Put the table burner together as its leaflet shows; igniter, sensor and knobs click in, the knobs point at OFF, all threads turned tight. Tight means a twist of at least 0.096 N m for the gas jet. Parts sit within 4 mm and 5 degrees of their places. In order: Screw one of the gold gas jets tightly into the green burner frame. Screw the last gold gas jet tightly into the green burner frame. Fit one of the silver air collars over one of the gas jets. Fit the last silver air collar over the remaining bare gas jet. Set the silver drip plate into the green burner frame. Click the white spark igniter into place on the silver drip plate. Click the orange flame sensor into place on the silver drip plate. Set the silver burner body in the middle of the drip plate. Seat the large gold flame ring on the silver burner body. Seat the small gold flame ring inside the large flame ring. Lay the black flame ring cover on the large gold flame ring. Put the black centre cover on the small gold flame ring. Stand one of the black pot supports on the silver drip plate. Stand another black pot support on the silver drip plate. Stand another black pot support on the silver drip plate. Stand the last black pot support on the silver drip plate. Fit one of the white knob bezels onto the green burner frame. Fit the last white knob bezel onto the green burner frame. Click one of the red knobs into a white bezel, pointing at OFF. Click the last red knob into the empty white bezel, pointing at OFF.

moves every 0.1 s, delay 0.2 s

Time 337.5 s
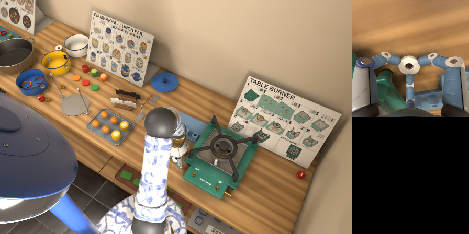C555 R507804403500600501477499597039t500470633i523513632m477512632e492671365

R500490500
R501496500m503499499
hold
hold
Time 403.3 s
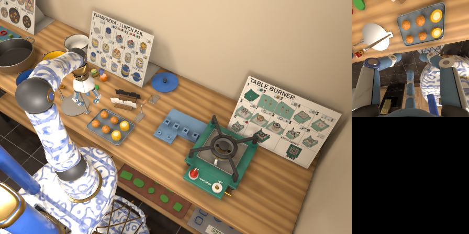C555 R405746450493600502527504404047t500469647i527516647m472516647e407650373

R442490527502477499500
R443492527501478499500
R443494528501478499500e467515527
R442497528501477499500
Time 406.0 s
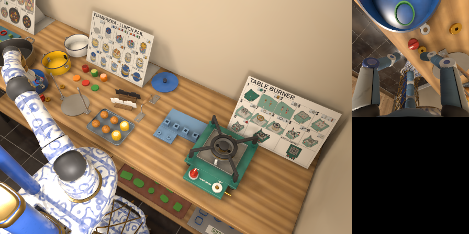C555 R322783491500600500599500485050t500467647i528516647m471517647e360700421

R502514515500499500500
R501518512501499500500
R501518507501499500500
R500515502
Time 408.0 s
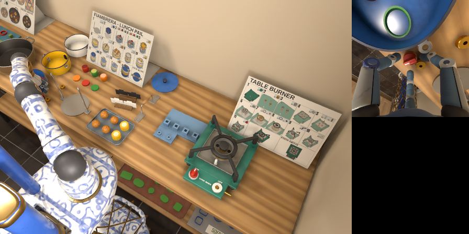C555 R323798497500600500599500488048t500468647i528516647m472516647e359713427

R500508500
hold
R500500500
Rt500503500i498499500m503498500
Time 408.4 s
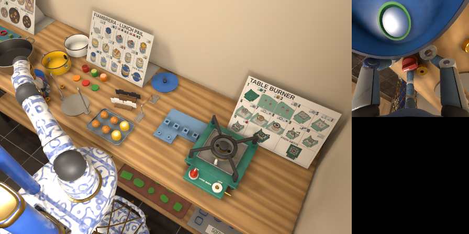C555 R323803497500600500599500488048t500468647i528516647m472516647e359715427

Rt500509500i493496500m508496500
Rt500512500i490494500m511494500
Rt500502499i497498499m504498499
Rt500505498i492496497m508495496
Rt500510495i488493493m514492492
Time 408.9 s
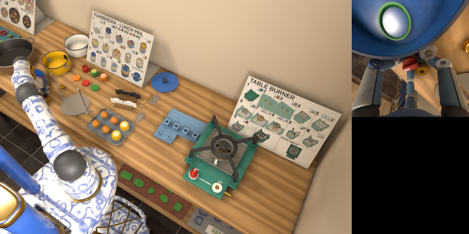C555 R323803497500600500599500488033t500476647i521512647m479513648e359715427

R500499500m513492494
R500493500t500508497i491495496m509494496
R500487500t500507497
R501482499i492496497
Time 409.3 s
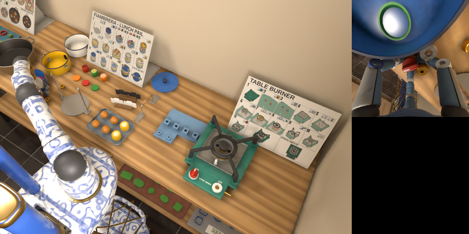C555 R323802497500600500599500488030t500477646i520511645m480511646e359715427

R501482499
R500487500
hold
hold
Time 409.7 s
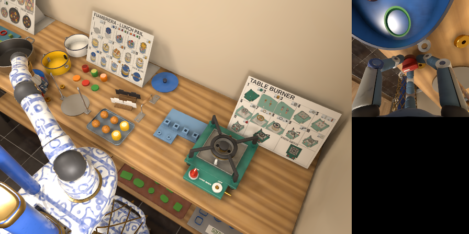C555 R323795497500600500599500488030t500477646i520511645m480511646e360712426

hold
hold
R501487499
R501472499
R501455498
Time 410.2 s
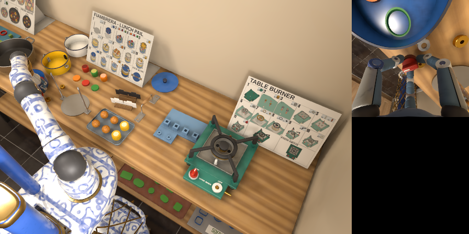C555 R323795497500600500599500488030t500477646i520511645m480511646e360712426

R502445498
R502439497t500508497i491494496m510494495
R503439497499500499500t500509497i490493496m512493495
R504441497t500510496i488492495m513492494
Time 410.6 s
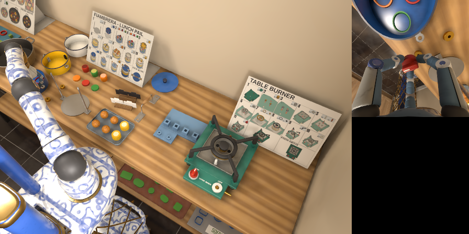C555 R323779496500600501599501488030t500477646i520511645m480511646e361704424

R507447496499502499500t500511495i487492494m514491493
R516461494499506500500
R527474491499511500500
R540483484500517500500t500509496i490494495m511493495
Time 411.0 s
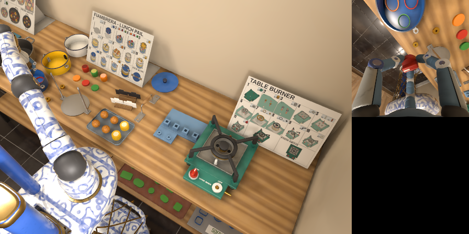C555 R324754495500600500599500487029t500477646i520511645m481511646e364699424

R549487478500521500500t500510496i488493494m513492494
R555490474500522500500t500511496i487493494e522450463
R557493474499522499500e521460466
R558496474499522499500m514491493e523467469
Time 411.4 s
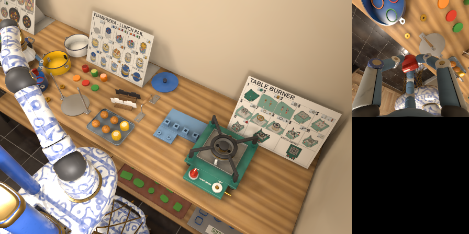C555 R339746489499600500594501465029t500477645i520511645m480511646e371679413

R558498475499522499500
R558499476499521499500
R557499476499521499500
R557500476499521499500
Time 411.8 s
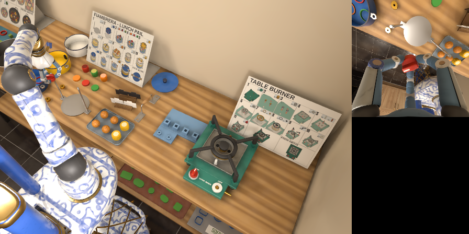C555 R363744478499600500578501437029t500477646i519511645m480511646e381664399

R558501476499521499500
R558501476499520499500
R558502476499520499500
R558502476499519499500
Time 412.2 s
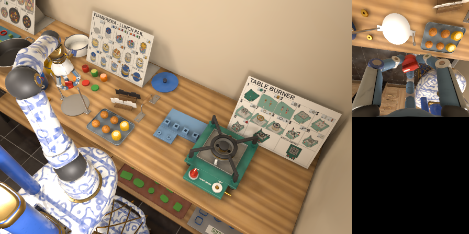C555 R387744467499600500556501417029t500477646i519511645m480511646e392656389

R558502476499519499500
R558502476500519499500
R558503475499519499500
R557503474499518499500
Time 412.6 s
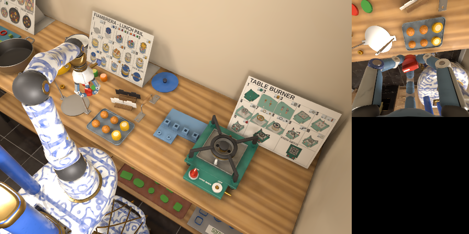C555 R410745457499600500531500405029t500477646i519511645m480511646e402652381

R556503473499517499500
R556503472499517499500
R557504471499518499500
R556504470500518499500
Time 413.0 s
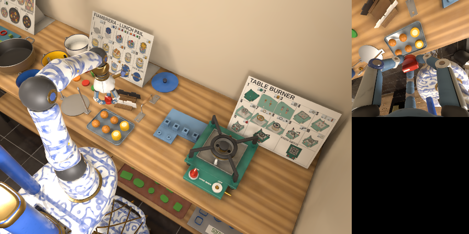C555 R433746445499600500505500400029t500477646i519511645m480511646e409650374

R555504469500517499500
R554505468499517499500t500511495i488492494
R554505468499518499500e502503518
R554505467499518499500
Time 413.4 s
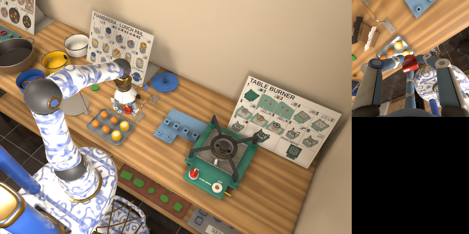C555 R456748432498600501480500402029t500477646i519511645m480511646e412650373

R553505466499518499500
R553506465499518499500
R552507465499518499500
R552507465500519498500
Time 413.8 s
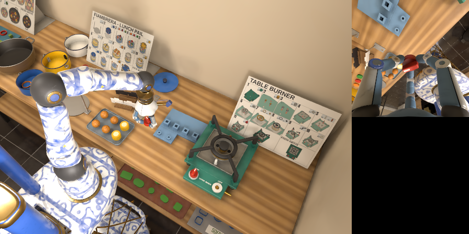C555 R477750418498600500455499411029t500477645i520511645m480511646e414652382

R552508465500519498500
R552508464499520499500
R551509464499520499500
R551510464499520499500
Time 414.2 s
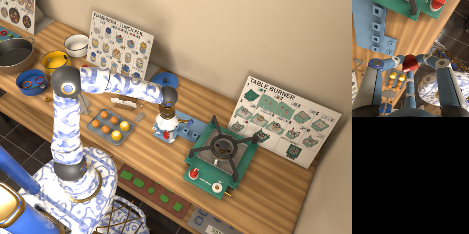C555 R498754402499600500432499426029t500477645i520511645m480511646e425658394

R551511463500520499500m513491493
R552513464500521499500
R551514465500521499500
R550517466499521499500
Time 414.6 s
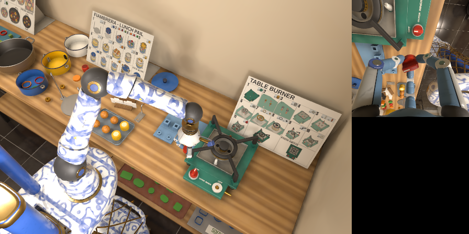C555 R519758387498600500414498449029t500477645i520511645m480511646e444668400

R549519466499521499500
R546524469500520499500
R541527473500518499500
R527527483500511498500
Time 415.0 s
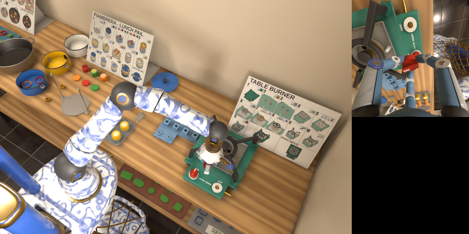C555 R539764372498600499403498477029t500477645i520511645m480511646e464682397

R513524493500505498500
R504516499
R502508500t500509496i490494495m510492495
R501504501t500507497i493495497m508494497
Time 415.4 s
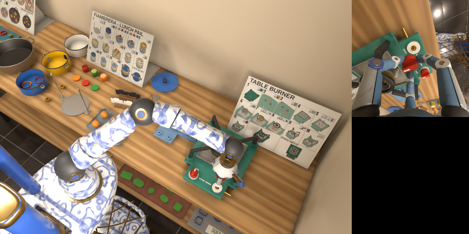C555 R551775363498600500400498495029t500477645i520510645m480511646e476693391

hold
Rt500508497
hold
hold
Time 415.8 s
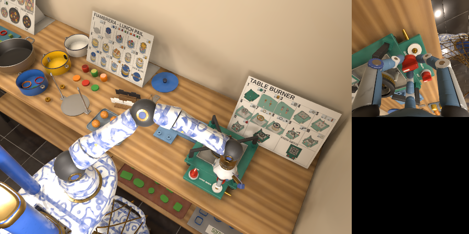C555 R551778363499600500400499495030t500477646i520510645m480511646e477695392

hold
hold
R499500500
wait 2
R500500500
hold
R499501499
R497505497499500501500
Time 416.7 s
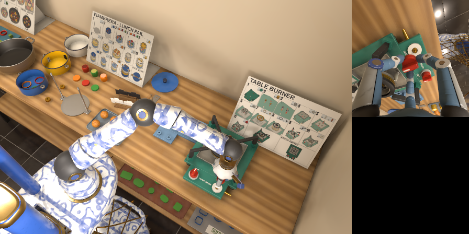C555 R551778363499600500400499495030t500477646i520511645m480511646e477694392

R494510494
R493516493499499501500
R495518495499499500500
R497514498
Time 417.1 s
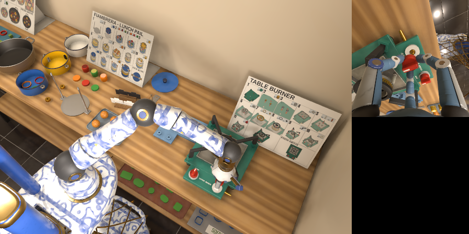C555 R549781362498600499400498495030t500477646i520511645m480511646e477695392

R499507499
R500502499
R500501500
hold
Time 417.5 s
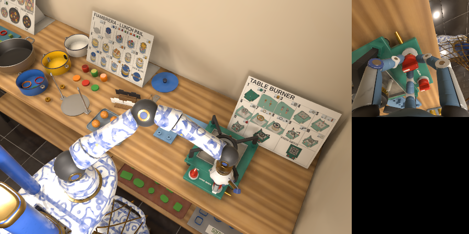C555 R548786361498600498400498494030t500477646i520511645m480511646e477696393

hold
hold
R500503500
R500507500500499500500
R500509500
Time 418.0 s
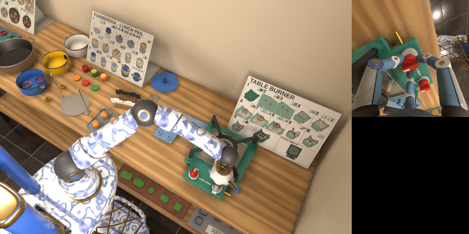C555 R548786361498600498400498494030t500477646i520511645m480511646e477696393

R500508499
R500506500t500509497i492495497m509493496
Rt500508497i493495497
hold
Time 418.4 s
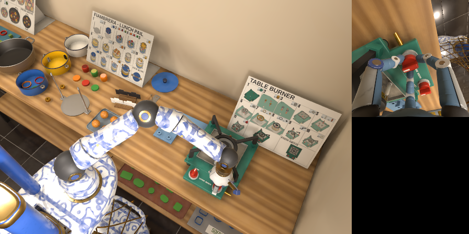C555 R548789361498600498400498493030t500477646i520510645m480511646e478698393

Rm509494496
Rt500510496i491494496m510493495
R500502500t500515493i484490491m517489490
R500505500t500517492i482489490m519487489
R500507500
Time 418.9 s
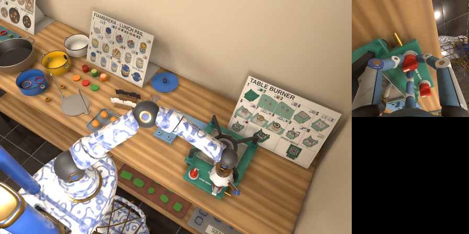C555 R548790361498600498400498493029t500477646i520510646m480511646e478698393

R500510501t500518491i480488489m522486487
R500512501t500520490i477487487m525484485
R500514501t500522489i473485483m529484481
R500514501
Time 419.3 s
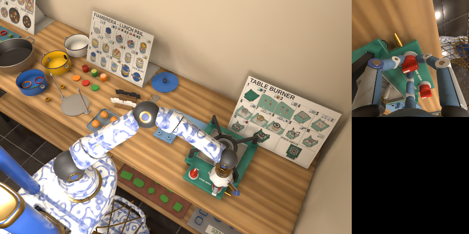C555 R548791361499600498400499493028t500478645i519510644m481511645e479699393

hold
Rm528484482
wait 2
R499509501
R499505501
R499500501
